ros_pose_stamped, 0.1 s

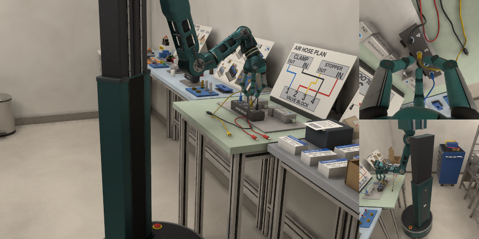R 329 283 110, -2 1 -100, -97 25 2, 24, tips 0 -20 153, 18 10 152, -18 10 153. Base. Camera 760 -1366 535, -40 86 -31, 91 43 1
pose: {position: {x: 0.3288, y: 0.2832, z: 0.1098}, orientation: {x: 0.613, y: -0.790, z: -0.009, w: 0.004}}
gripper: {position: 0.0241}
thumb: {thumb_x: 0.0000, thumb_y: -0.0204, thumb_z: 0.1526}
index: {index_x: 0.0176, index_y: 0.0102, index_z: 0.1522}
middle: {middle_x: -0.0176, middle_y: 0.0102, middle_z: 0.1526}
base: {forward: 0.0000, left: 0.0000, turn_left: 0.000}

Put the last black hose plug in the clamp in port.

pose: {position: {x: 0.3279, y: 0.2800, z: 0.1408}, orientation: {x: 0.559, y: -0.826, z: -0.066, w: -0.042}}
gripper: {position: 0.0246}
thumb: {thumb_x: 0.0000, thumb_y: -0.0207, thumb_z: 0.1525}
index: {index_x: 0.0184, index_y: 0.0106, index_z: 0.1524}
middle: {middle_x: -0.0182, middle_y: 0.0103, middle_z: 0.1524}
